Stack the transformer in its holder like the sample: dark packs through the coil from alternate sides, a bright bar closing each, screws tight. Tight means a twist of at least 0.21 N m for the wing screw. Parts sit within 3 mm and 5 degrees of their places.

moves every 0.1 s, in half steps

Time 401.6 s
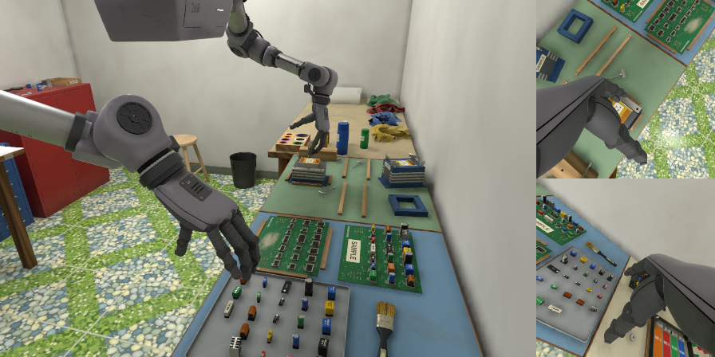C523 R478578361500600500596500472096t515488623i526605624m505606625r484606622l460602603e382496349 L529593553437575521448439560096t515512623i526395624m505394625r484394622l460398603e479511586

L505502502470554488500
L507502502469552486500
L508504504469550484500
L506506504469550479500
L506510504468550476500
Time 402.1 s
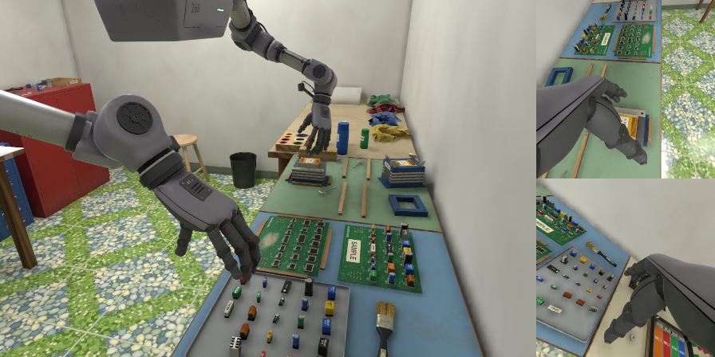C523 R478578361500600500596500472096t515488623i526605624m505606625r484606622l460602603e382496349 L532594553460589523481468593096t515512623i526395624m505394625r484394622l460398603e482505589

L507516506470548475500
L507522506471546472500
L507530506473544472500
L507540506475538473500
L506556504481530477500
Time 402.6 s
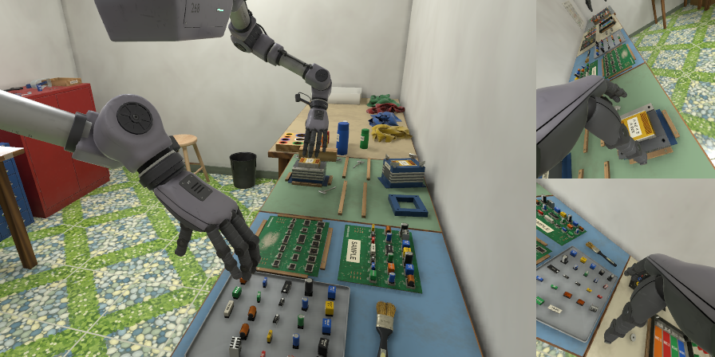C523 R478578361500600500596500472096t515488623i526605624m505606625r484606622l460602603e382496349 L535602555491599507517495598096t515512623i526395624m505394625r484394622l460398603e481509587

L503566503485520482500
L502554499492510490500
L501536502499506496500
L501518502
L500506500
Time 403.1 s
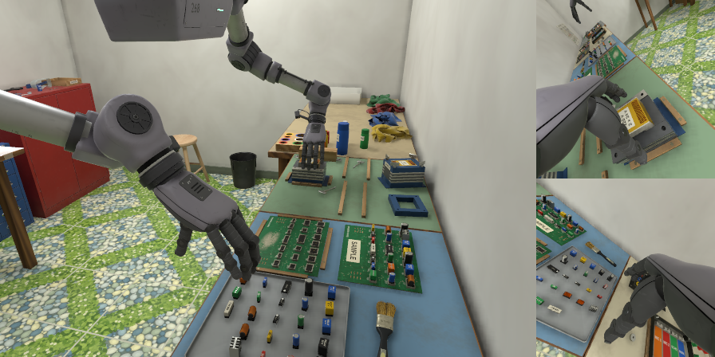C523 R478578361500600500596500472096t515488623i526605624m505606625r484606622l460602603e382496349 L536614555500600500527500596096t515512623i526395624m505394625r484394622l460398603e479522578

hold
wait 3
L501498502
hold
hold
hold
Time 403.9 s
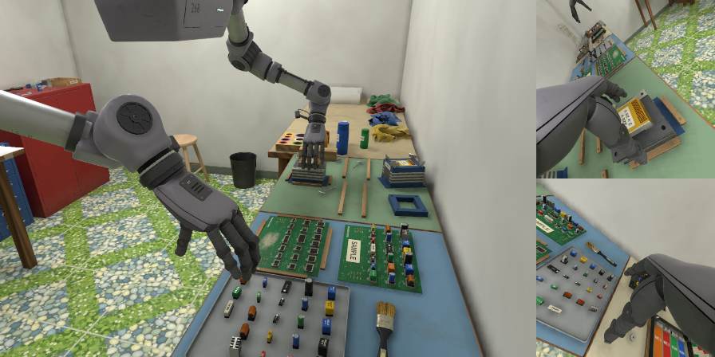C523 R478578361500600500596500472096t515488623i526605624m505606625r484606622l460602603e382496349 L536614555500600500527500596096t515512623i526395624m505394625r484394622l460398603e479522578

L500510500
L500518500
L500522500
L500522500
L500522500
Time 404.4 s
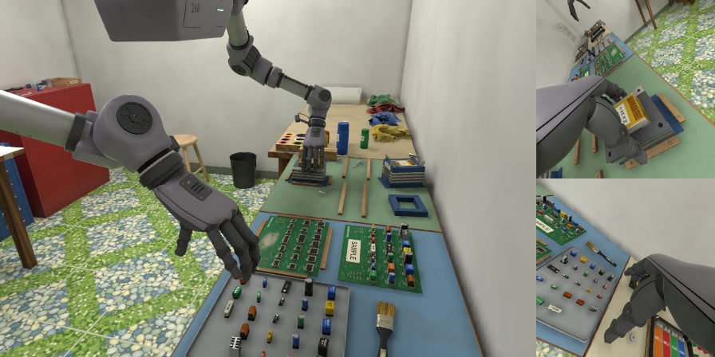C523 R478578361500600500596500472096t515488623i526605624m505606625r484606622l460602603e382496349 L536619555500600500527500596096t515512623i526395624m505394625r484394622l460398603e479526575

L500522500
L500522500
L500522500
L500522500
L497520499i500504502l499497499
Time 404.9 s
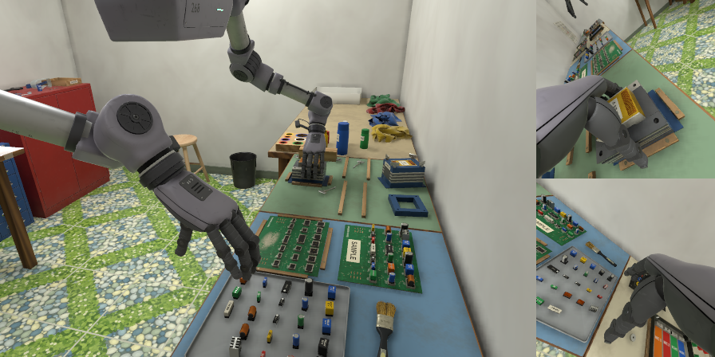C523 R478578361500600500596500472096t515488623i526605624m505606625r484606622l460602603e382496350 L536623555500600500527500596096t515515622i526391623m505394625r484394622l460398603e480531570

L497514499t500495501i499506502
L498510501501498502500t500493502i499508503
Lt500491503i499511504l501503502
Lt500491503i499511504l501503502
Lt500490504i499512504
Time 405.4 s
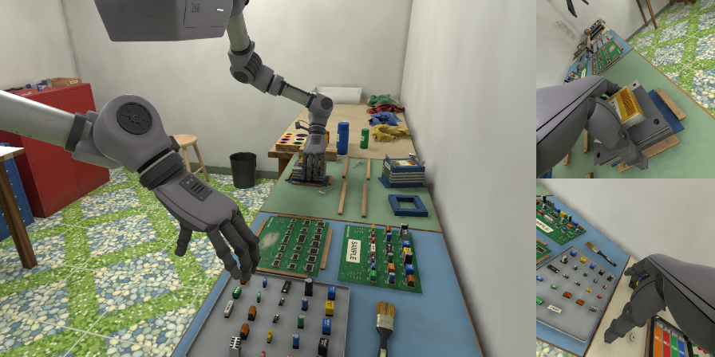C523 R478578361500600500596500472096t515488623i526605624m505606625r484606622l460602603e382496350 L536624554499600500527501596096t515517621i526390622m505394625r484394622l460397602e480531569

Lt500487504i499507503m500503500r500503500
Lt500488504i499505502m500505500r500505500
Lt501491503m500505500
Lm500505500r500505500
L496510501500500500500t500494502m500505500r500505500
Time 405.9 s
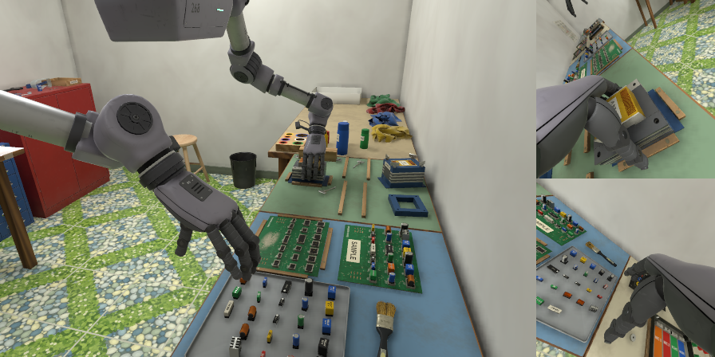C523 R478578361500600500596500472096t515488623i526605624m505606625r484606622l460602603e382496349 L536625554499600500527500596096t515517621i527389622m505399625r484399622l460396602e480532569

Lm500506500r500505500
Lt500487504i499507503m500501501r500501500
Lt500476505i499511504m500503501r500502500
Lt501464505i499517505m500506500r500504501l500502501
Lt501454503i498523506m500511500r500506501l500503502
Lt501458502i498524506m500512500r500507501l500504502
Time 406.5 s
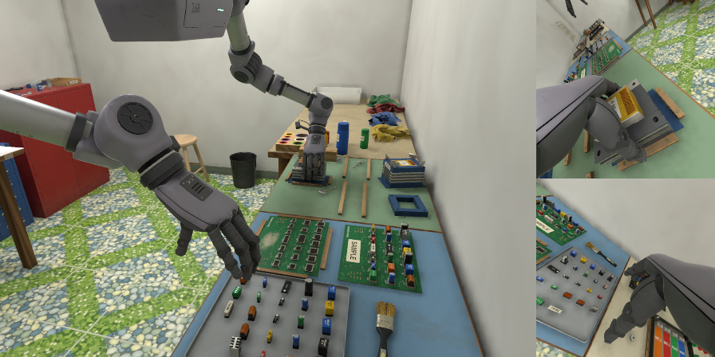C523 R478578361500600500596500472096t515488623i526605624m505606625r484606622l460602603e382496349 L536625555499600500527500596096t515508623i526390622m505400625r484400621l460396602e480531569

Lt501462501i498523506m500512500l501506503
Lt500463501i498523506
Li498522506m500512500r500507501
Li498523506r500507501
Li498522506
Lt499464502i499522506
Li498523506
Li498524507
Li498524506
Li498523506
Lt499463502i498524507
Li499522506l501506504
Li498523506
Li498525507
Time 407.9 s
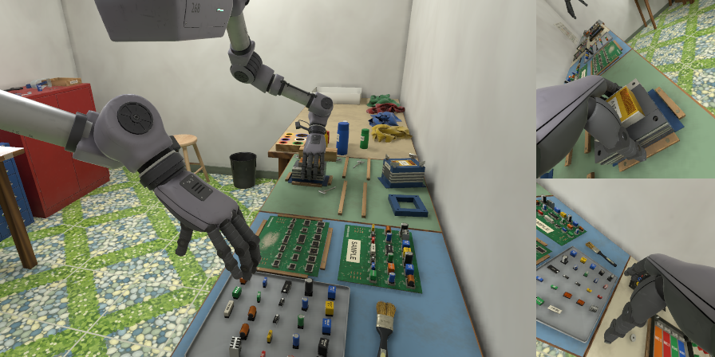C523 R478578361500600500596500472096t515488623i526605624m505606625r484606622l460602603e382496349 L536624555500600499528501596096t515509623i526389622m505401625r485401622l460396602e480531570

Li498524507
Li498524506
Li498525507
Lt499464502i498525507
Li498524506
Li498525507
Li498524507
Li498524506
Li498526507
Li498527507
Li498527508
Lt499464502i498527508
Li498527508
Lt499465502i498527507
Li498527507
Li498526507r500507501l502507504
Li498525506r500507501
Li498524506r500507501
Lr500507501
Li498524506r500507501
Li498524506r500507501
Lt499466502i498524506r500507501
Li498524506r500507501
Li498524506r500507501
Li498524506r500507501
Li498524506r500507501
Li498524506r500507501l502508504
Li498524506r500507501
Li498524506r500507501
Lt499467502i498524506r500507501l502507504
Lt499470502i499517505m500510500r500507501l501502501
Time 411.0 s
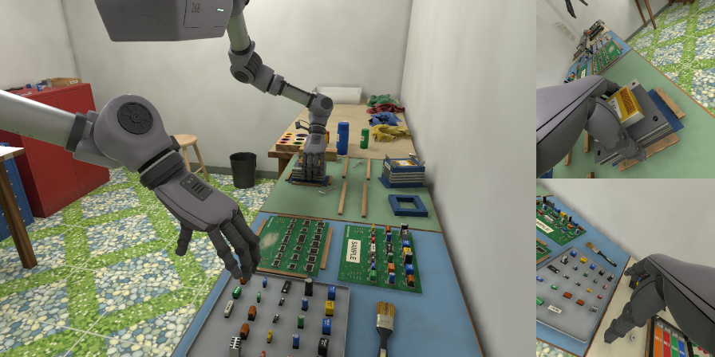C523 R478578361500600500596500472096t515488623i526605624m505606625r484606622l460602603e382496349 L536624555499600499528501596096t515509623i526391623m505401625r485401622l460397602e480531570

Lt500487502i499509503m500505500r500503501l501503502
Lt500501500i500501500m500499500r500499500l500501501
Li500501500
Lt499501500i500500501
Li500502501m500500501r500499500
